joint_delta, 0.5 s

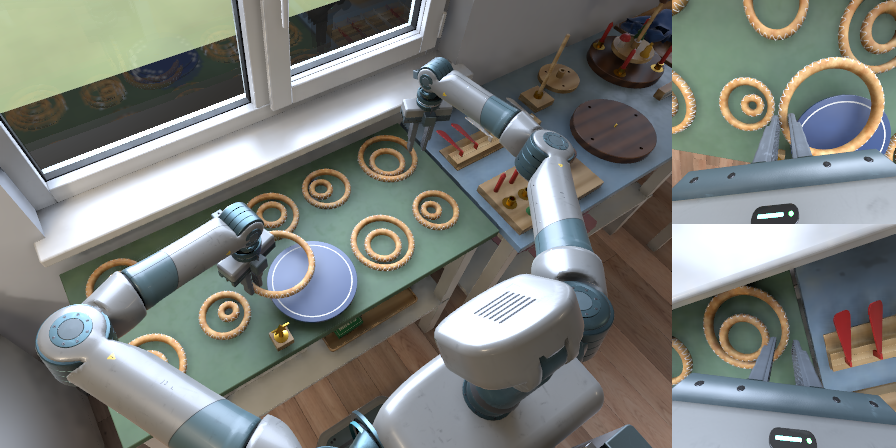R joints 77 46 -72 61 -102 92 -142, 722 -481 56, 0 1 -100, -42 -91 -1, 29. L joints 92 34 -99 112 -92 82 -82, 554 138 72, 0 1 -100, 35 -94 0, 17. Torso joints 608. Base. Camera 31 286 1131, 45 -32 -83, -53 -85 4

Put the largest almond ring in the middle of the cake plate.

R499500500500499499500500 L483440488589472488653497 T501 B500500500
